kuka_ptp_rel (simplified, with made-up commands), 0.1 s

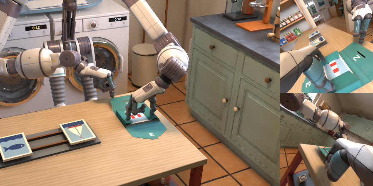R joints 22 36 -50 131 4 -44 25, 458 55 35, 32 29 -90, 65 62 44, 0, tips 30 55 100, 26 61 154, 8 54 93. L joints 53 27 -34 84 76 -90 -56, 674 117 38, -13 0 -99, 0 100 0, 61, tips 23 -3 154, 22 -114 155, 9 -54 92. Torso joints 522. Base. Camera 2026 -499 937, -80 36 -47, 39 92 4

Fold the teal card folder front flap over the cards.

R: PTP_REL {A1 0.14, A2 -0.09, A3 -0.02, A4 -0.72, A5 0.14, A6 0.58, A7 -0.11}
L: PTP_REL {A1 0.14, A2 -0.11, A3 -0.03, A4 -0.24, A5 -0.03, A6 -0.01, A7 -0.08}
L: GRIP(62.2)
